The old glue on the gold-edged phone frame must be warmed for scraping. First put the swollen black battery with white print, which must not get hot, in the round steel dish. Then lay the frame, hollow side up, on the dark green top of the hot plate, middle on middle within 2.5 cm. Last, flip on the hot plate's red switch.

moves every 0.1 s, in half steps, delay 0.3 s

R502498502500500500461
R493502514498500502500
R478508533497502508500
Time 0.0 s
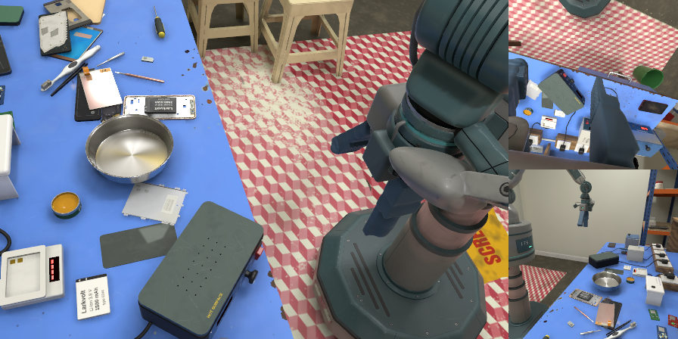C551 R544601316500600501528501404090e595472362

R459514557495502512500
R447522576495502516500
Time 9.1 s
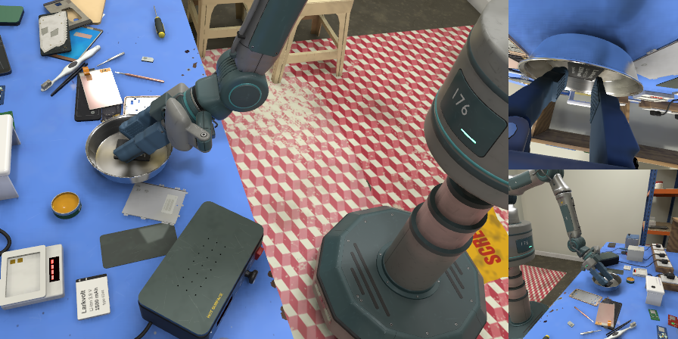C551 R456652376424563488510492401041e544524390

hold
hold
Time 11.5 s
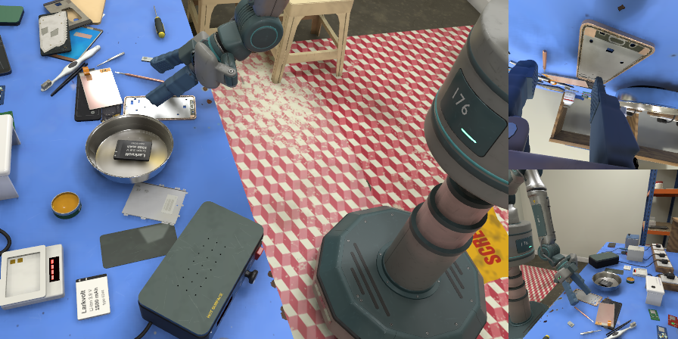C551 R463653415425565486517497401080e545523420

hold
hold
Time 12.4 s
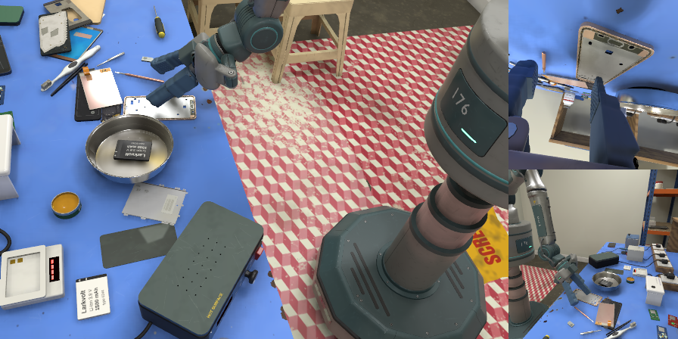C551 R464654415425565486517498401080e544523420

R502508500
R502508498
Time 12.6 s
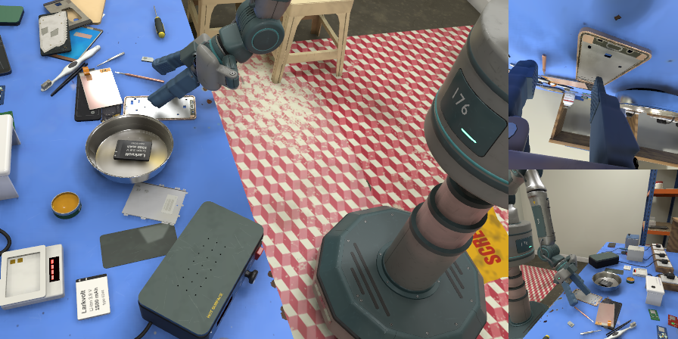C551 R464655415425565486517498401080e544524420

R502496498
hold
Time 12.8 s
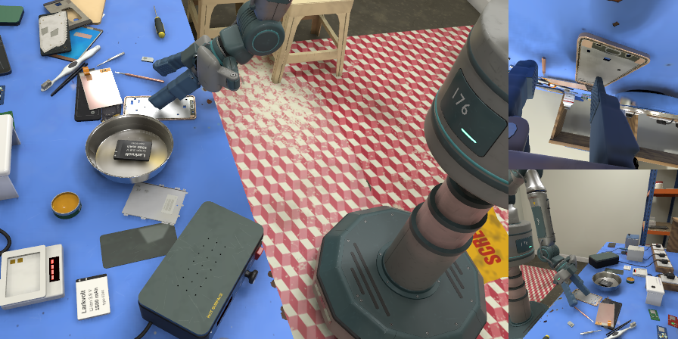C551 R465656415425565486517497401080e544524420

hold
hold
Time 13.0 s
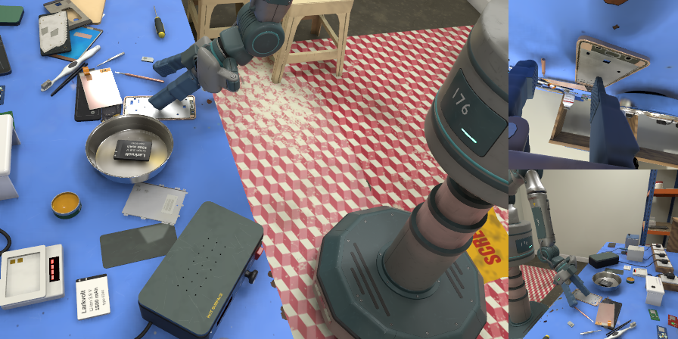C551 R464656415425564486517498401080e544525420

hold
hold
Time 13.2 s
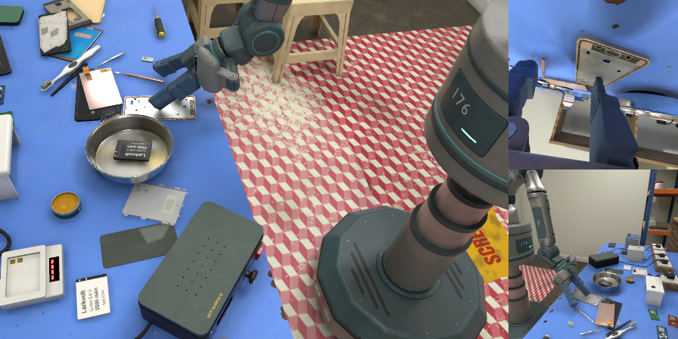C551 R464656415425565486517497401080e544524420

R502500500
R504502500
R516502503
R531502508
R545502511
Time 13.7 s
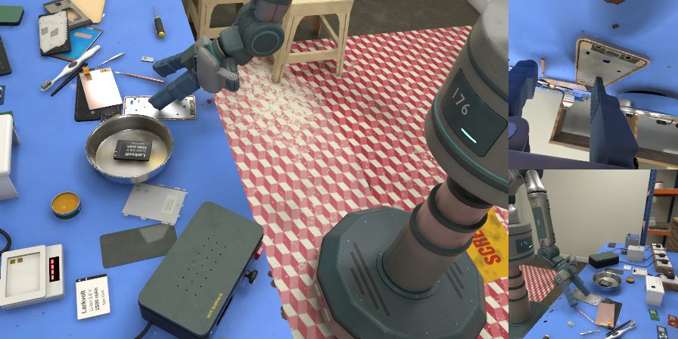C551 R464656415425565486517498401080e544525420

R553502515
R559502516
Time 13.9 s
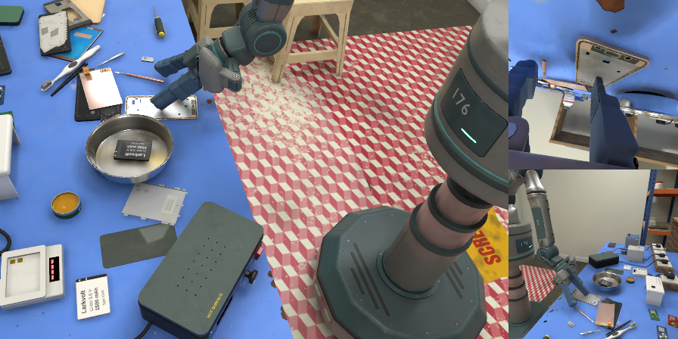C551 R467656416425564485517497401080e544524421

R561502516
R559502514
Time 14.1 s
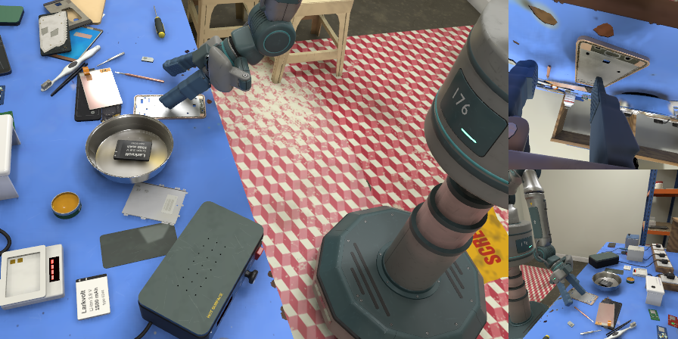C551 R472656417425564485517497401080e545523423

R555502513
R547500511
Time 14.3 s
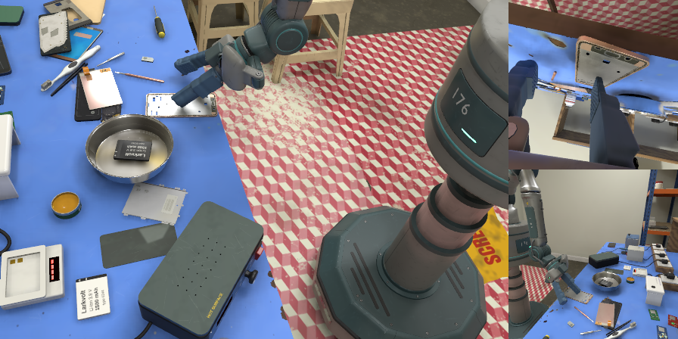C551 R477656418425564485517497401080e545522424

R539500510
R524500506
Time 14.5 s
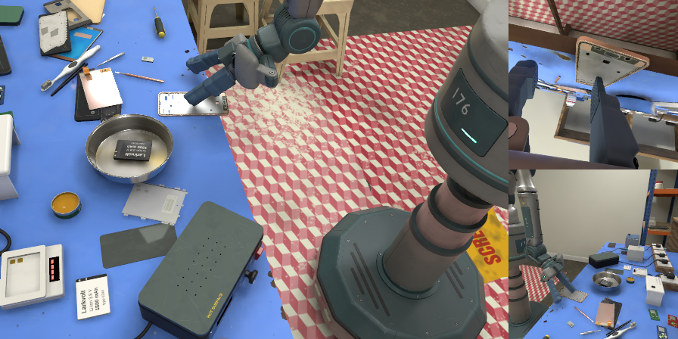C551 R484656420425564485517497401080e546521427

hold
hold
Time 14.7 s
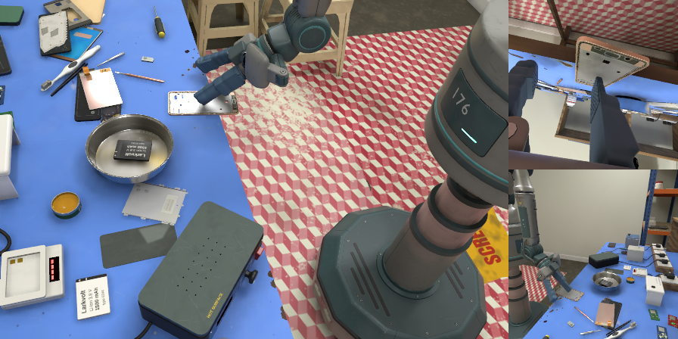C551 R488656421425564485517497401080e547521429

hold
R506490496500500500500
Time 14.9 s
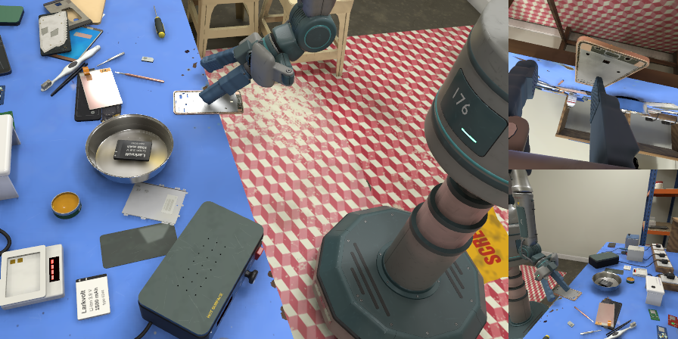C551 R489656422425564485517497402080e547521429

R513482489498498500500
R528480474496496500500
R542486461494494500500
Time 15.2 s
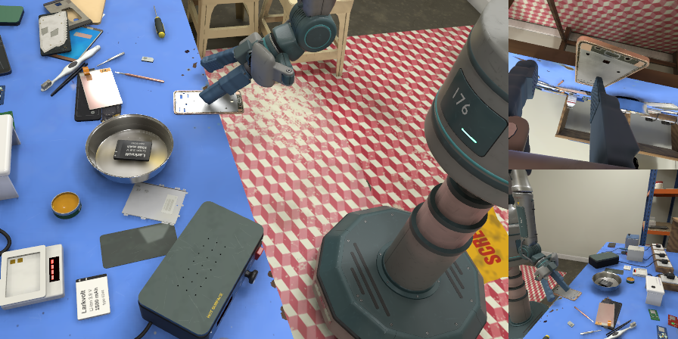C551 R489656422425565485517497402080e547520429

R540496459494492502500
R530508470494492502500
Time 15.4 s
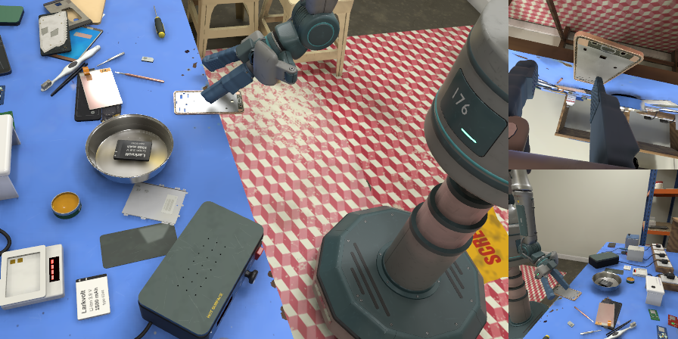C551 R492654419425564483518496402080e548518429

R517518485
R508522496498498500495
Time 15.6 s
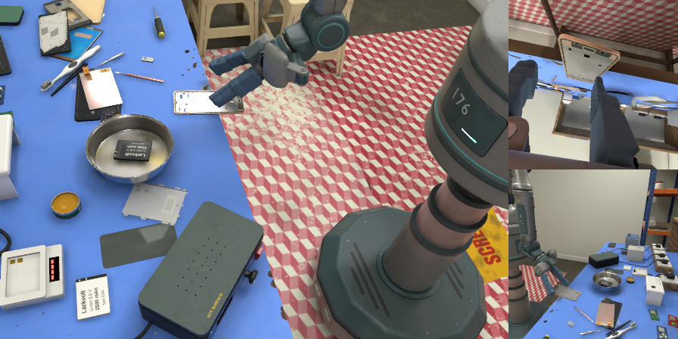C551 R496653415425564480521494402080e548518428

R502514500
R502504504500500500481
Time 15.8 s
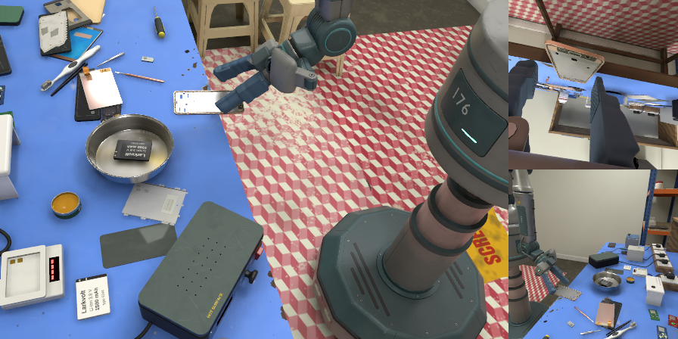C551 R498655413426563478523492403080e547520428

R502500506
hold
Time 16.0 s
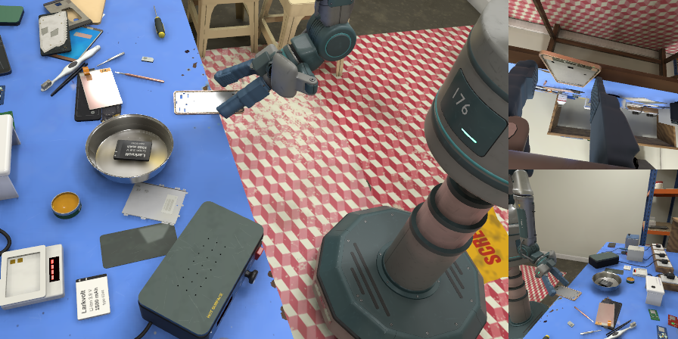C551 R498657413426563477523492403080e547522428

R502498502
R502498502500500500492
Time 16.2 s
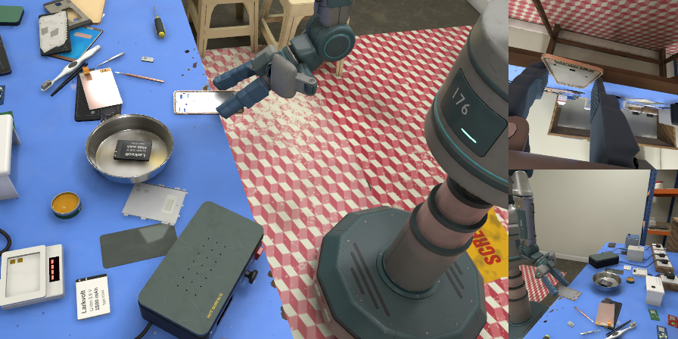C551 R498658414426563477523492403068e547523429

hold
hold
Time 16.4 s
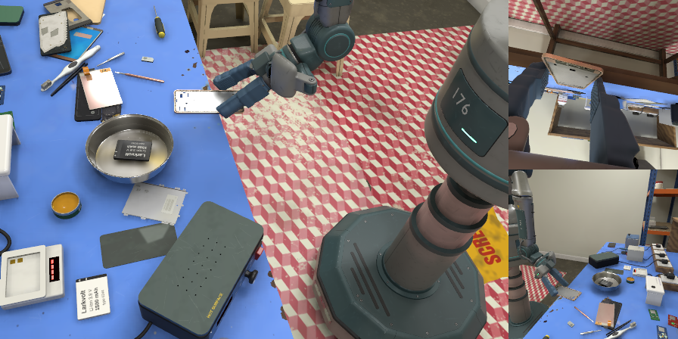C551 R498658414426563477523492403068e547523429

R502478494
R503458484500498500500
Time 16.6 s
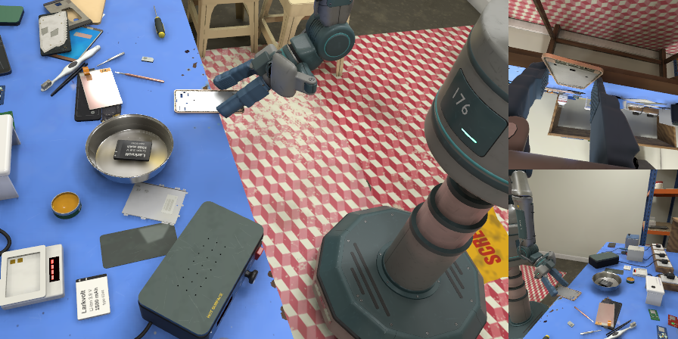C551 R498658414426563477523492403068e547523430

R505436458500490500500
R508428431500482500500
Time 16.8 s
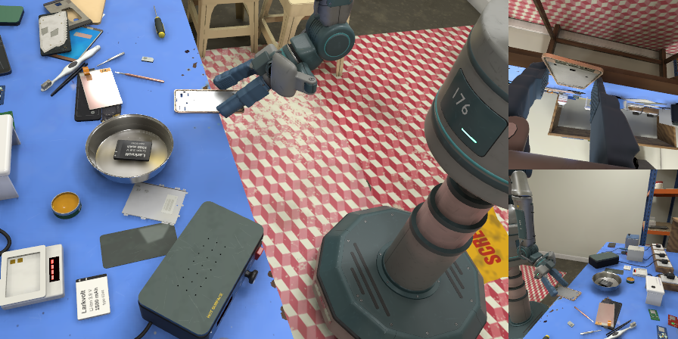C551 R498656414426563477523492403068e547521429

R509430415502472500500
R510438407502464498500
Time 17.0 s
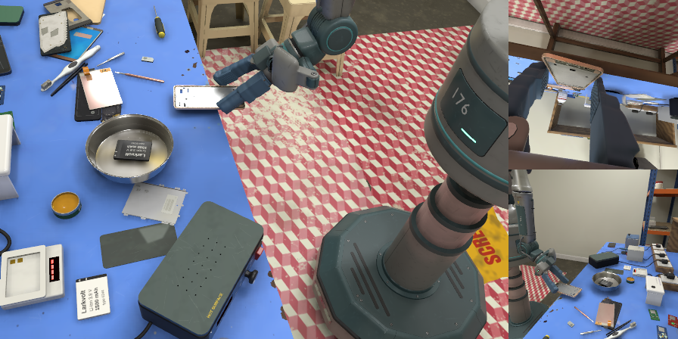C551 R498650410427563475526492404068e548515427

R512446401500460498500
R512452397500460498500
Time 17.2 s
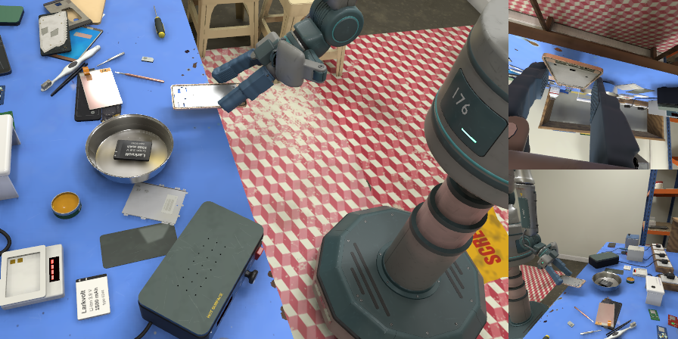C551 R499645404428563471532492405068e550511424

R511464393500462498500
R511474391500462498500
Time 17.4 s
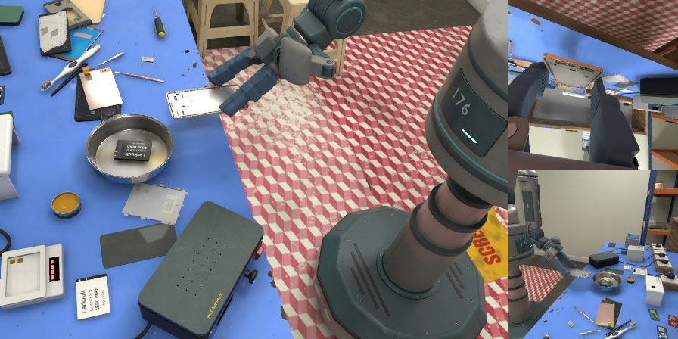C551 R500637391435564460547493412068e553502417

R513486389500460498500
R515494389500460498500
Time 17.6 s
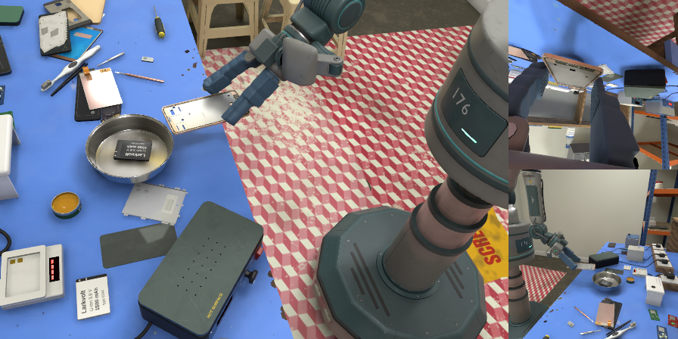C551 R501633380442565452559493419068e555498411

R515498389500460498500
R517498389500462498500
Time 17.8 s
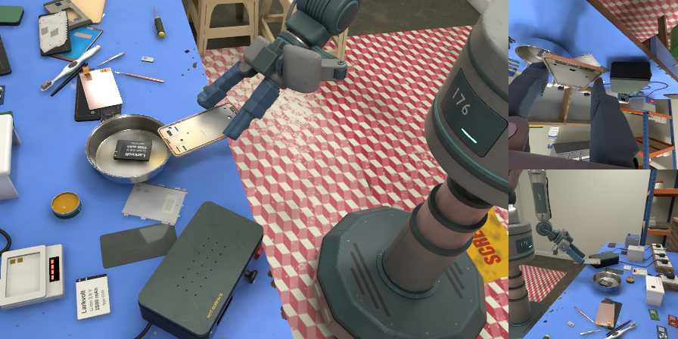C551 R502632369450566444569493428068e555497405

R517498389500462498500
R517500391500462498500
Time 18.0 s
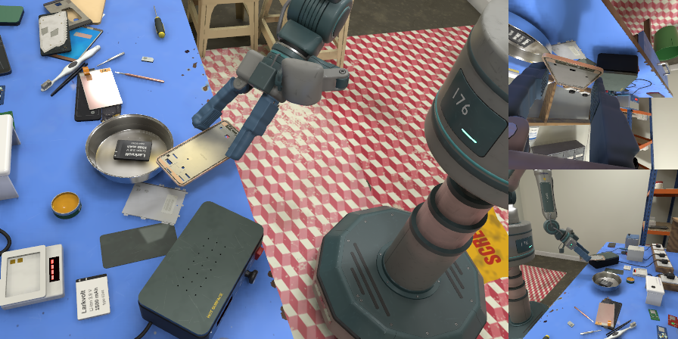C551 R504632357459567438579492439068e555498399

R514508397500470500500
R512516409500480500500
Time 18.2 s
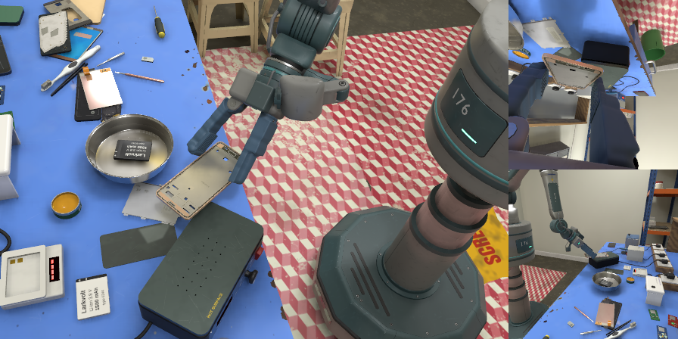C551 R505632345468567433586492450068e555499393

R510524437500490500500
R506528468
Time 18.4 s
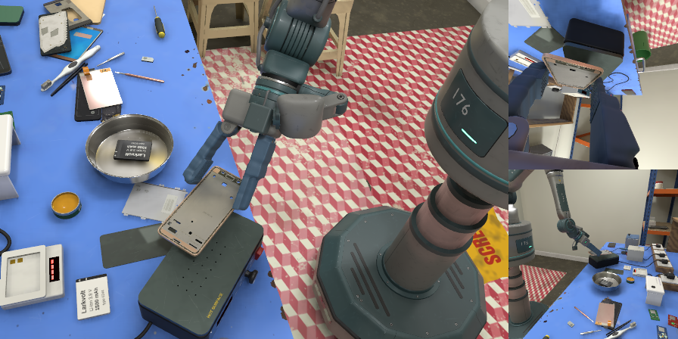C551 R506633334476568430592492461068e554501387

R501518490
R502506500
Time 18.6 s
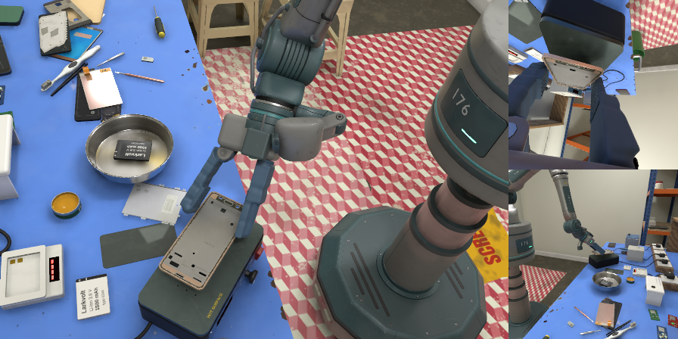C551 R507636326480568429593492465068e554504382

hold
hold
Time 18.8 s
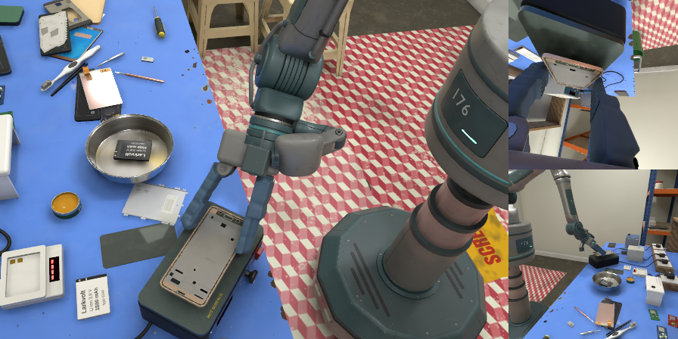C551 R507638325480568429593492465068e553505381

hold
hold
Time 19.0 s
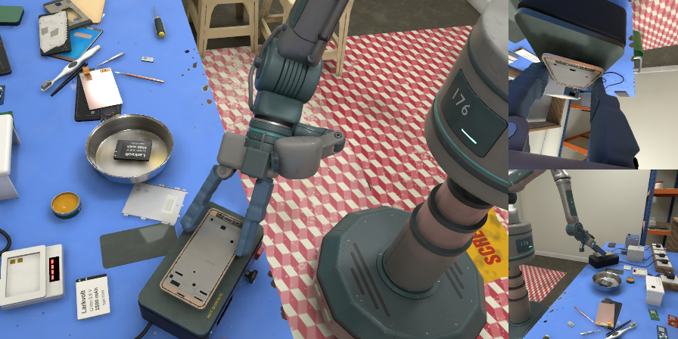C551 R507638325480568429593492465068e553506380

hold
R500496502
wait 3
R502504500
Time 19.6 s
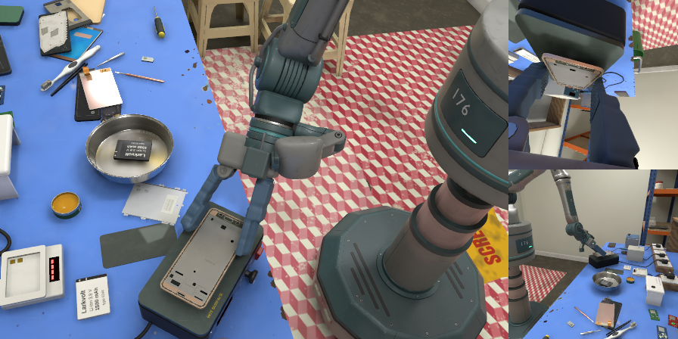C551 R507638325480568429593492465068e553506381

R502512500
R502512500
R502506502
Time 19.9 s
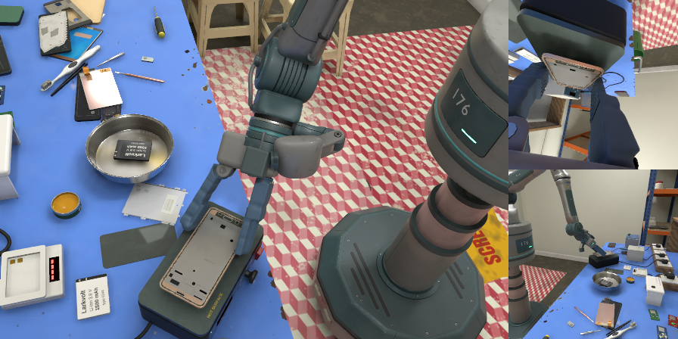C551 R507638325480568429593492465068e553506380

R502502502
R502500500500500500512
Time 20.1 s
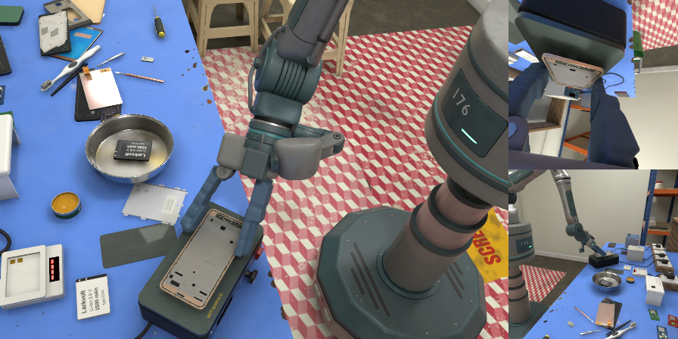C551 R507640325480568429593492465068e552508380

R502498500
hold
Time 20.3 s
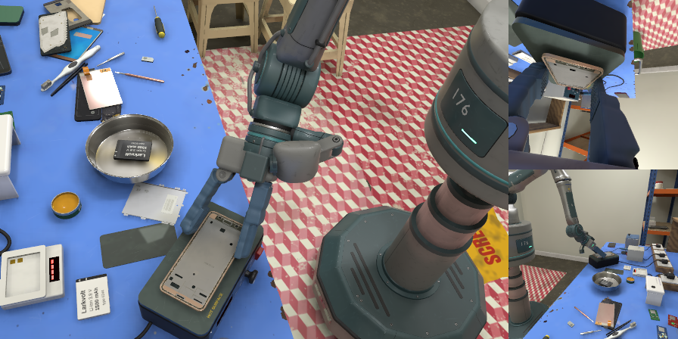C551 R507641325480568429593492465068e552508380

hold
hold
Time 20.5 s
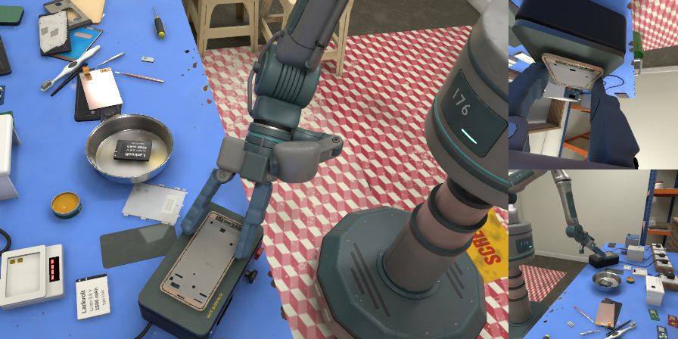C551 R507641325480568429593492465068e552508380

hold
R506492500
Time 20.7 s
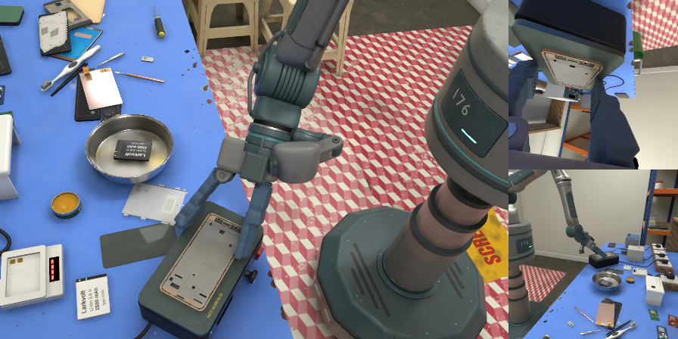C551 R507641325480568429593491465080e552508380

R510486497500500502500
R514482497505506510500
R518482501511514515470
R524482504513518521500
